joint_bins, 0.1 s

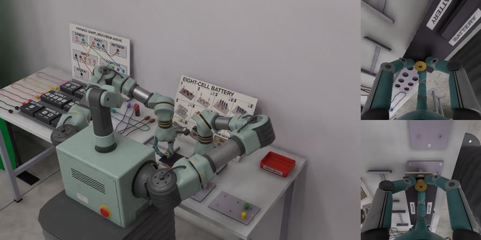R joints 104 26 -113 111 -107 83 87, 447 -96 109, 0 0 -100, -87 50 0, 27, tips 0 -20 145, 19 7 145, -19 13 146. L joints 103 27 -111 112 -110 85 -61, 446 101 108, 0 0 -100, -46 -89 0, 26, tips 0 20 145, 15 -16 145, -19 -6 145. Torso joints 342. Base. Camera -717 -860 1263, 67 51 -55, 59 -81 -3

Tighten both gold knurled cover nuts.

129 128 127 128 129 127 110 50 128 128 128 128 128 128 128 128 128 128 128 128 128 128 128 128 51 128 128 128 128 128 128 128 128 128 128 128 128 128
